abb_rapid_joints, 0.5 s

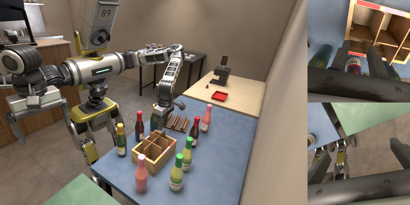R joints 147 70 -124 108 -67 104 -144, 359 -350 341, 0 0 -100, 0 -100 0, 110. L joints 107 28 -114 99 -77 72 71, 443 101 162, 0 -1 -100, 10 -99 1, 33. Torso joints 428. Base. Camera 847 -430 663, -58 65 -49, 73 68 4
T_ROB_R: MoveAbsJ [147.3,70.1,-124.5,108.5,-66.9,103.7,-144.5], vmax, fine, tool0;
T_ROB_R: g_MoveTo 110.0;
T_ROB_L: MoveAbsJ [106.8,27.9,-114.0,98.6,-76.7,72.3,71.3], vmax, fine, tool0;
T_ROB_L: g_MoveTo 33.4;
Set_torso [427.6];
Set_base [0.0,0.0,0.0];

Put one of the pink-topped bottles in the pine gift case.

T_ROB_R: MoveAbsJ [147.3,70.0,-124.4,108.4,-66.8,103.8,-144.5], vmax, fine, tool0;
T_ROB_L: MoveAbsJ [110.8,41.9,-116.2,94.2,-75.0,77.5,52.9], vmax, fine, tool0;
T_ROB_L: g_MoveTo 60.4;
